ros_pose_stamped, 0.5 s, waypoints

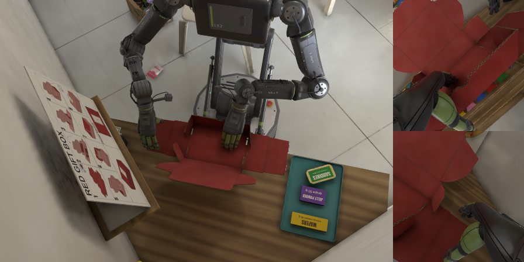R 498 -211 898, -6 16 -99, 99 10 -5, 96, tips 15 -12 123, 22 106 124, 5 100 126, -13 107 121, -28 104 103. L 414 66 854, 5 0 -100, -99 16 -5, 96, tips 15 9 123, 21 -106 124, 4 -105 126, -13 -106 122, -28 -103 103. Base. Camera 1025 225 2315, -37 -19 -91, -25 96 -9
right_pose: {position: {x: 0.4983, y: -0.2110, z: 0.8980}, orientation: {x: -0.668, y: -0.739, z: -0.037, w: 0.076}}
right_gripper: {position: 0.0960}
right_thumb: {thumb_x: 0.0148, thumb_y: -0.0122, thumb_z: 0.1230}
right_index: {index_x: 0.0216, index_y: 0.1062, index_z: 0.1237}
right_middle: {middle_x: 0.0045, middle_y: 0.0997, middle_z: 0.1263}
right_ring: {ring_x: -0.0127, ring_y: 0.1071, ring_z: 0.1214}
right_little: {little_x: -0.0277, little_y: 0.1037, little_z: 0.1026}
left_pose: {position: {x: 0.4145, y: 0.0664, z: 0.8539}, orientation: {x: -0.649, y: 0.760, z: -0.019, w: 0.020}}
left_gripper: {position: 0.0960}
left_thumb: {thumb_x: 0.0155, thumb_y: 0.0086, thumb_z: 0.1231}
left_index: {index_x: 0.0212, index_y: -0.1058, index_z: 0.1239}
left_middle: {middle_x: 0.0042, middle_y: -0.1054, middle_z: 0.1255}
left_ring: {ring_x: -0.0126, ring_y: -0.1063, ring_z: 0.1216}
left_little: {little_x: -0.0280, little_y: -0.1031, little_z: 0.1029}
base: {forward: 0.0000, left: 0.0000, turn_left: 0.000}

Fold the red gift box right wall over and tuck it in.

right_pose: {position: {x: 0.5007, y: -0.1956, z: 0.9042}, orientation: {x: -0.685, y: -0.684, z: -0.168, w: 0.186}}
right_gripper: {position: 0.0900}
right_thumb: {thumb_x: 0.0148, thumb_y: -0.0046, thumb_z: 0.1250}
right_index: {index_x: 0.0210, index_y: 0.0974, index_z: 0.1259}
right_middle: {middle_x: 0.0039, middle_y: 0.0994, middle_z: 0.1256}
right_ring: {ring_x: -0.0127, ring_y: 0.1000, ring_z: 0.1214}
right_little: {little_x: -0.0276, little_y: 0.0991, little_z: 0.1049}
left_pose: {position: {x: 0.4124, y: 0.0674, z: 0.8429}, orientation: {x: -0.649, y: 0.760, z: -0.003, w: 0.006}}
left_gripper: {position: 0.0950}
left_thumb: {thumb_x: 0.0154, thumb_y: 0.0083, thumb_z: 0.1231}
left_index: {index_x: 0.0216, index_y: -0.1057, index_z: 0.1239}
left_middle: {middle_x: 0.0034, middle_y: -0.1041, middle_z: 0.1275}
left_ring: {ring_x: -0.0126, ring_y: -0.1063, ring_z: 0.1215}
left_little: {little_x: -0.0282, little_y: -0.1041, little_z: 0.1018}
base: {forward: 0.0001, left: 0.0002, turn_left: 0.001}
